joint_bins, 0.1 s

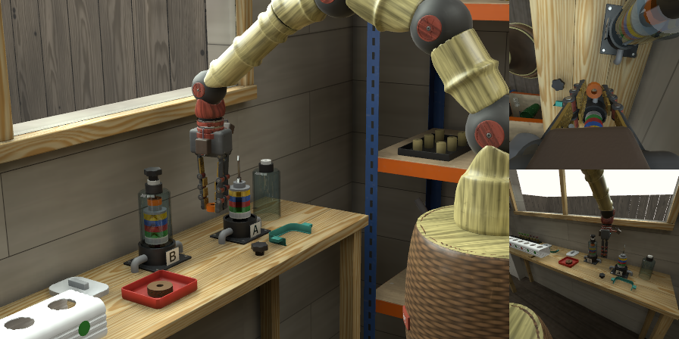R joints 35 34 29 65 0 51 -99, 604 -406 125, 1 -1 -100, 90 -43 1, 32. Torso joints 245. Base. Camera 465 1496 695, 2 -97 -25, -100 -1 -2

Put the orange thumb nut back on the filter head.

131 125 124 127 128 137 95 38 128 128 128 128
